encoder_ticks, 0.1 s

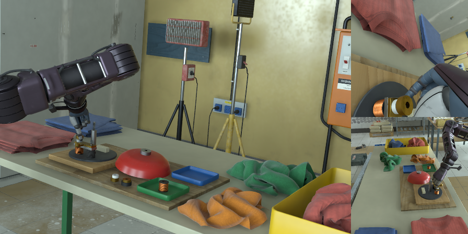R joints 111 26 -120 114 57 -47 53, 500 2 101, 19 -18 -97, 66 75 -1, 19, tips 13 17 105, 13 61 106, 6 37 61, -9 34 54, -18 33 48. Torso joints 567. Base. Camera -644 -1062 505, 84 51 -20, 53 -84 7
3309,2341,682,3344,2698,1518,2648,19,13,17,105,13,61,106,6,37,61,-9,34,54,-18,33,48,567,0,0,2048

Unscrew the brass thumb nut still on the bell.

3298,2245,707,3322,2701,1277,2965,19,13,17,105,13,61,106,6,37,61,-9,34,56,-18,34,48,567,0,0,2048
